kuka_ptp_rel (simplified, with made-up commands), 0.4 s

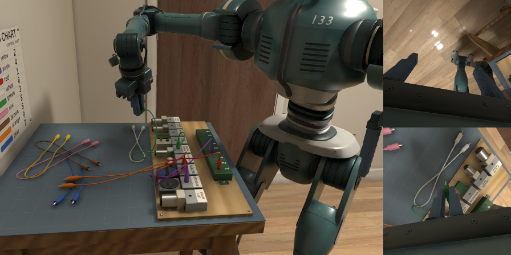R joints 90 77 -99 123 -90 102 -59, 300 -364 124, -29 -18 -94, -92 -22 32, 10. L joints 101 74 -88 117 -82 99 -137, 379 334 227, 0 0 -100, 0 -100 0, 110. Torso joints 389. Base. Camera 862 368 444, -68 -63 -37, -69 72 5

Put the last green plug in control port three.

R: PTP_REL {A1 -3.99, A2 -2.31, A3 2.00, A4 -0.49, A5 19.23, A6 -13.86, A7 -13.28}
R: GRIP(0.2)
L: PTP_REL {A1 -0.24, A2 0.08, A3 -0.20, A4 0.10, A5 -0.25, A6 -0.36, A7 -0.03}
SET_torso({t1 2.4})
